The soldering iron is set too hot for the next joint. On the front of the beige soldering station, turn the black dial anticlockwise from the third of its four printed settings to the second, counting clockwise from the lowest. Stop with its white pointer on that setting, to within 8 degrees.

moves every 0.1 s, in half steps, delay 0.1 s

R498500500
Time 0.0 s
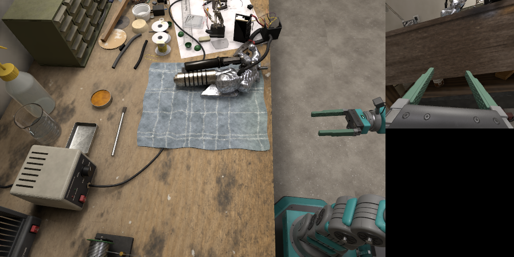C560 R585692361400507503505529596080e659667303

R498494500
R500484500e500484500
R500470500e502468500
R498456500e500458500
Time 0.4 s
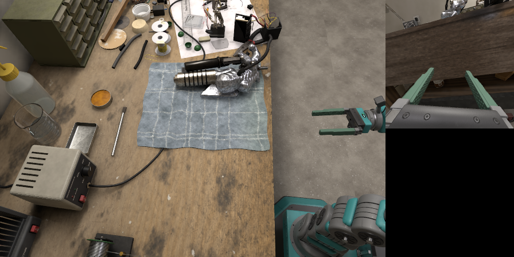C560 R585690361400507503505529596080e659666302

R498450500e498454498
R498452500e498456500
R498458500e500460500
R498462500e502462500
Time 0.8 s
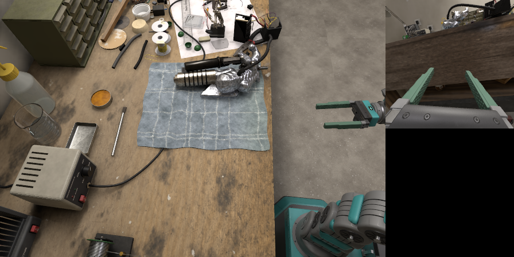C560 R585679361400507503505529596080e658656302

R498458500e502460500
R498458500e502460500
R498460500e500460500
R498464500e500462500
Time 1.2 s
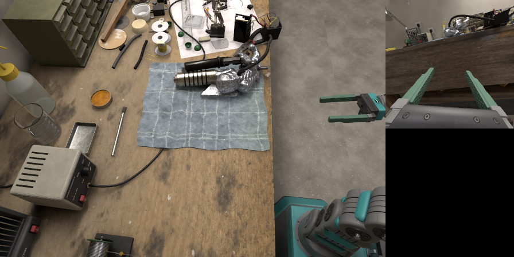C560 R585671361400507503505529596080e658647302

R498472500e504468502
Re504482502
hold
hold
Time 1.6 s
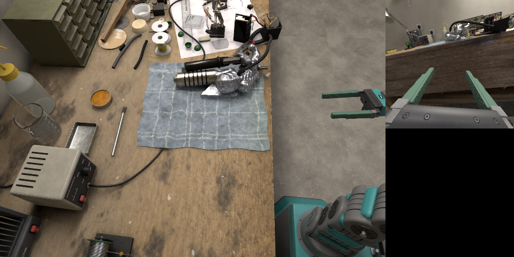C560 R585666361400507503505529596080e659641303

hold
hold
R497474512507500491470
R491446525514500481500
R485428529518498476500
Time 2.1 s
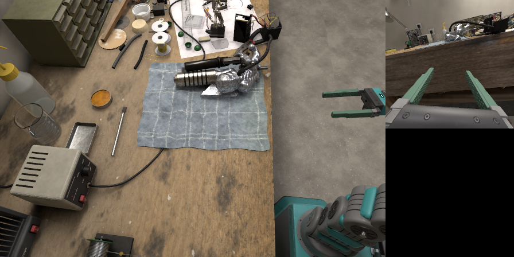C560 R585664362400509503506527596080e657638303

R483420530521498474500
R477420530523500472500
R471422527523500472500
R465422525523500474500
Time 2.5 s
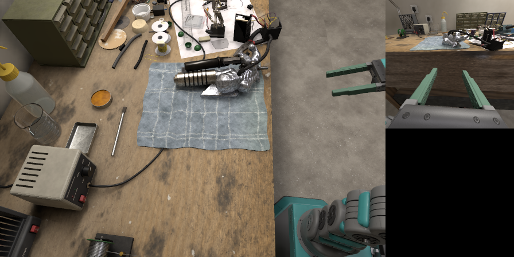C560 R582648369405529505509510599059e646621306

R460426522523500474500
R452428519523500472500
R444430517523502472500
R434432514521502474500
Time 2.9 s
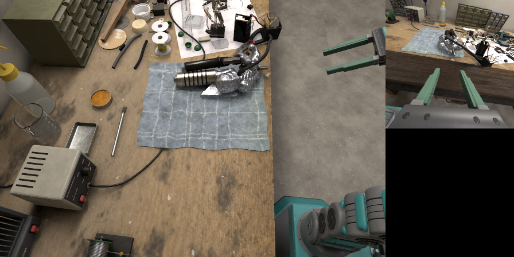C560 R574631374413548511508491599050e631608307

R427434509521502474500
R419440504518502476500
R410448497516502478500
R406458491514502481500
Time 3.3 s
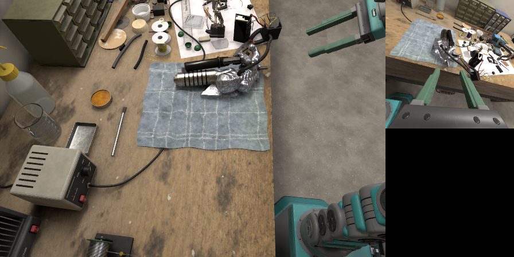C560 R559617376425563521506475597050e614598307

R403464484510504485500
R402470478505504488500
R400476474503504492500
R400484470
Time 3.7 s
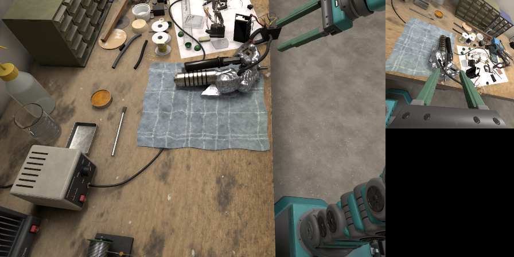C560 R538609372435570528504467594050e596594306

R401490466498502500500
R403494462494504501500
R404500458492504503500
R404504452489504507500
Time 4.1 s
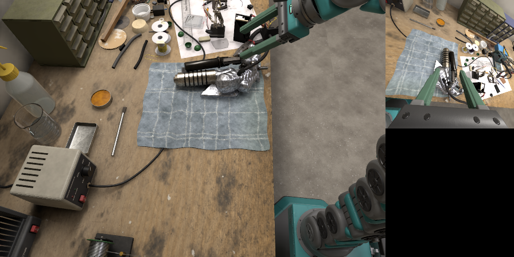C560 R516607365437572528506469595050e583594305

R407504448487504509500
R409508447485502511500
R409512445485502511500e452510475
R412514439483502512500
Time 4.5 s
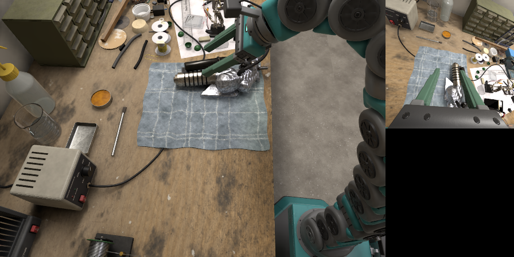C560 R495608354434572523511479597050e573595303

R416518437481502514500
R418522436480502516500
R420524434478502516500
R422524432478502516500
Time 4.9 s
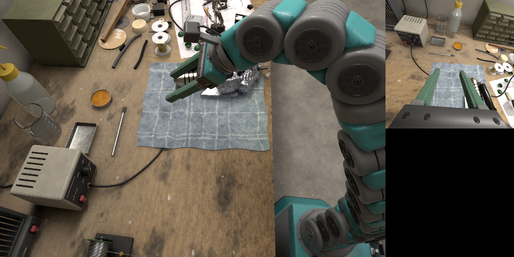C560 R476613340428568514514493599050e563598296

R427528430478502516500
R429528427478502518500
R433532427478502516500e471530447
R442528434481502514500
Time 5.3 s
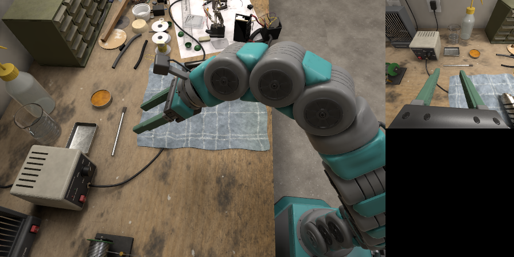C560 R459619324421561505515512598050e557602287

R457522447485502513500
R479510470491500509500
R495504493
hold
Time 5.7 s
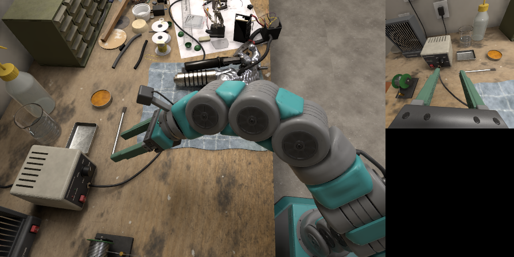C560 R449624313416554499514524596050e553607279

R502498502
hold
hold
hold
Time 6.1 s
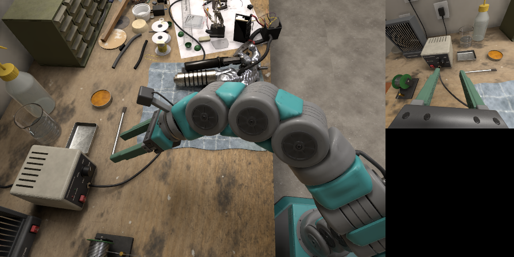C560 R449624313416554499514524596050e553607279

R504496504
hold
R502498502
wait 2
R494508497488502503492
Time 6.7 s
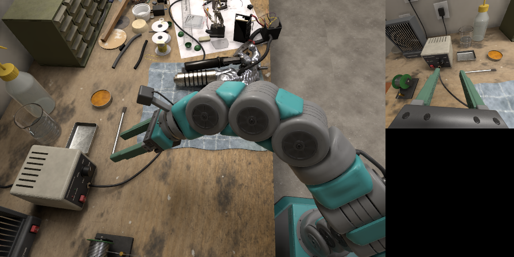C560 R449624313416554499514524596050e553607279

R485518492477502506500
R477524488471502509500
R475526487467502509500
R471524485467502509500
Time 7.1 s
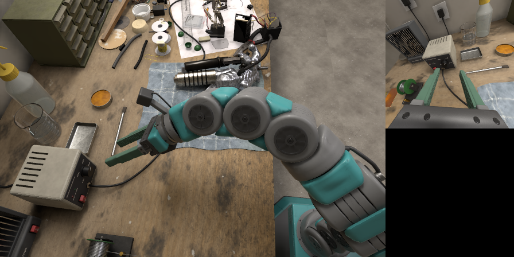C560 R446627311414550492514538591050e553608280

R469518487467504511500
R469518487467504511500
R469516487467502511500e485516513
R467514489467504511500e482516514
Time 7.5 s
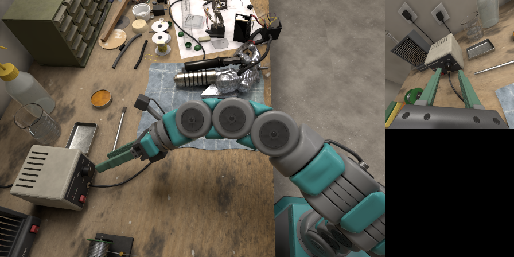C560 R438633307410539481512563576042e551611284

R467514491469504509500
R467512489481502506500
R469510493
R479506494500500500500
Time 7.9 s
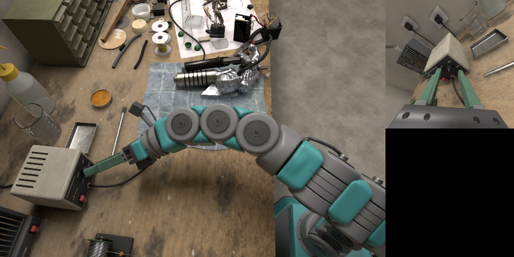C560 R431636305407530477509577564042e547614288

R488504497
hold
hold
R502498500500500500472
hold
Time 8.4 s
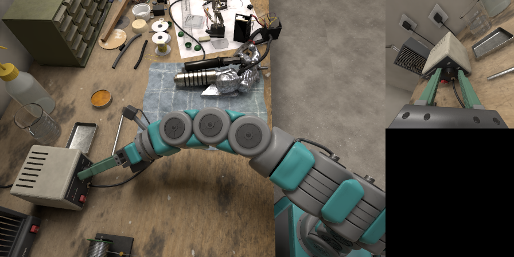C560 R428637304408530477509577564042e544615288

R502498502
hold
hold
hold
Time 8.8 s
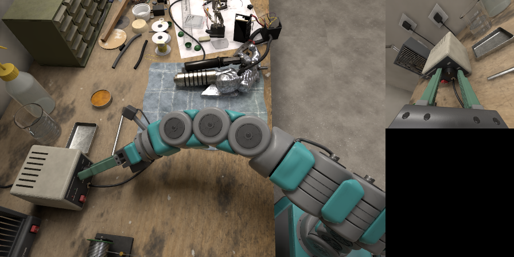C560 R427637304408531477509577564035e544615288

hold
hold
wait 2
R502500502510500499500
R502500502522500496500
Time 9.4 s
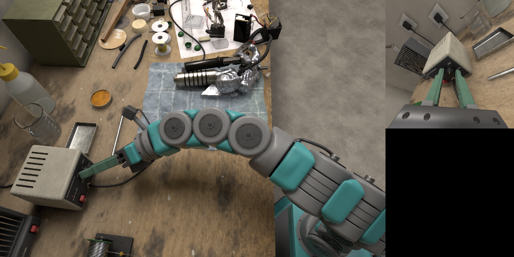C560 R427637304408530477509577564028e544615288

R500500502531500495500
R502500502533500495500
R502500502535500495500
R502500502537500496500
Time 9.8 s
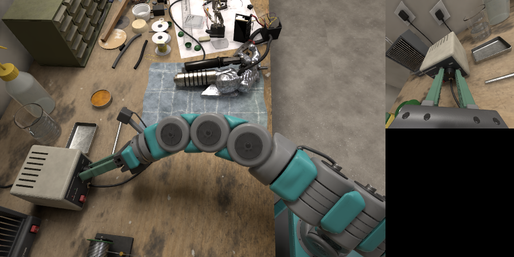C560 R427637304409537483511564576028e543615283

R502500502537500496500e490510463
R502500502537500496500
R502500502537500496500
R502500502535500495500
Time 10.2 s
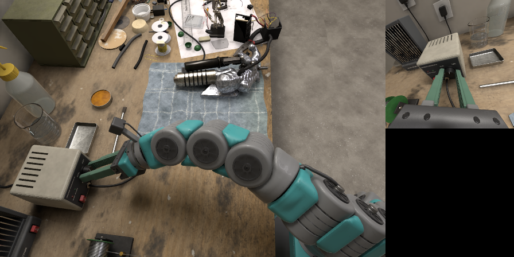C560 R427637304410544495513537592028e541617276

R502500502535500493500
R500500502535500493500
R500500502537500496500
R500500502537500496500
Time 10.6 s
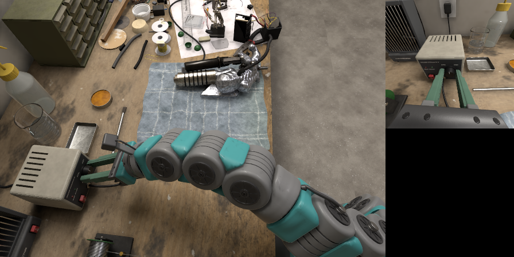C560 R428637305412547508514511598028e540619270

R502500502535500495500
R502500502535500495500
R502500502537500494500
R500500502535502493500
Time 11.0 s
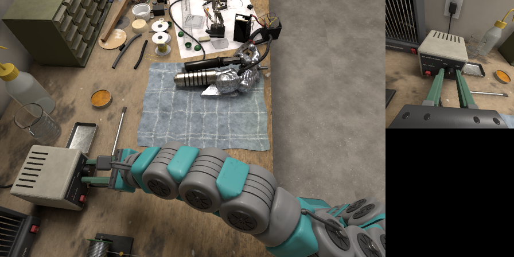C560 R428637305414546520514483598028e539622263

R500500500535500495500
R500500500535500495500
R500500500529500495500
R500500500520500496500
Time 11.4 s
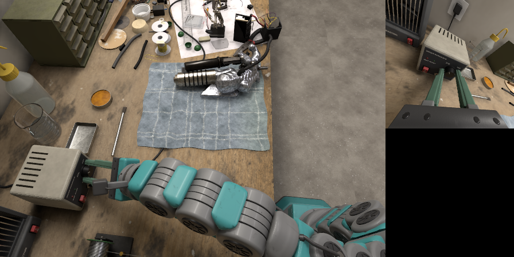C560 R428637305415543531513460591028e538626256

R500500500510500499500
hold
hold
R500500500498500500514
hold
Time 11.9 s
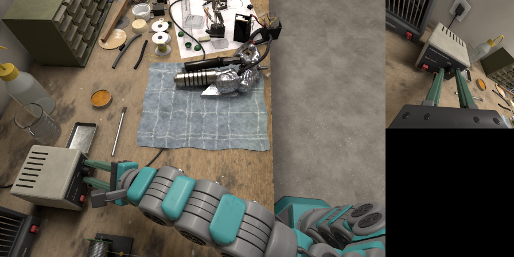C560 R428637305416540537512448584028e538628253

hold
hold
hold
hold
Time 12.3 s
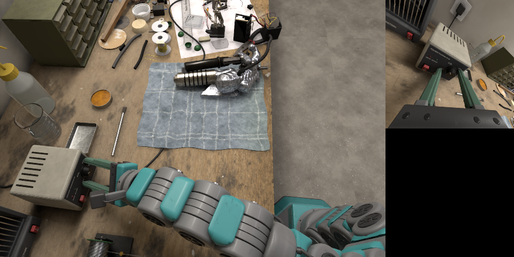C560 R427638305416541537512448585042e538628254

R510492499
R523486492e512502483
R540474486500500498506
R554460479499500490500
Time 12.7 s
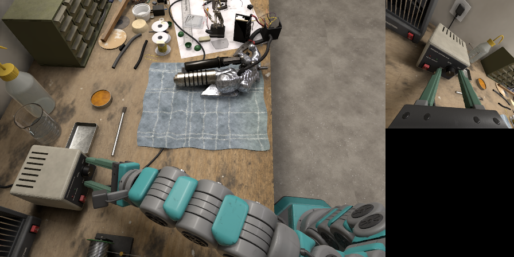C560 R429637305416541537512448585042e539628252

R559448474496500481518
R557442477496500476500
R548444485497500474509
R537452492494500475500
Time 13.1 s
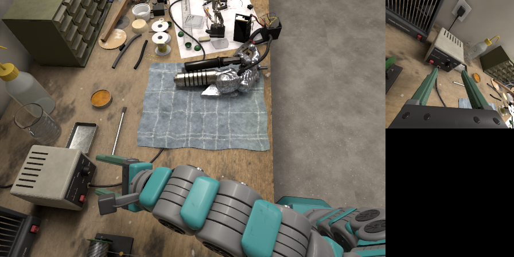C560 R441626299421550536506448585060e545619251

R524466500496500483500
R514482503
hold
hold
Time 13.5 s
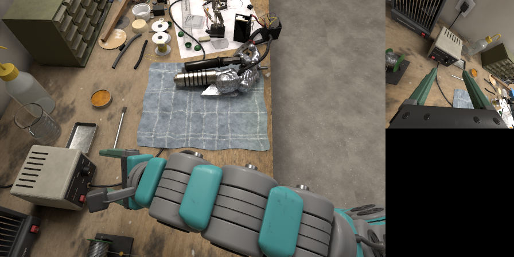C560 R446619297428560535500450586065e545610260

hold
hold
hold
hold
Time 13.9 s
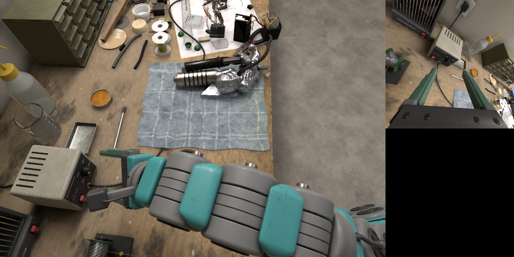C560 R446619297428560535500450586065e545610261

hold
hold
hold
hold
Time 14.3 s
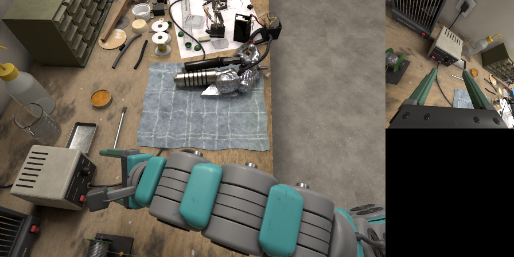C560 R446619297428560535500450587065e545610261

hold
hold
hold
hold
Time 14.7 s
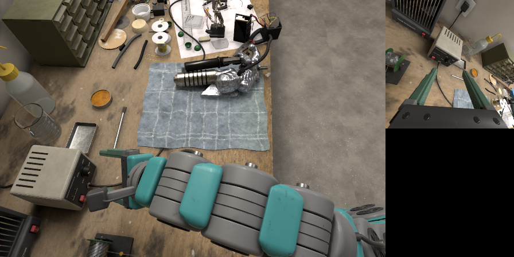C560 R446619297428560535500450586065e545610261

done
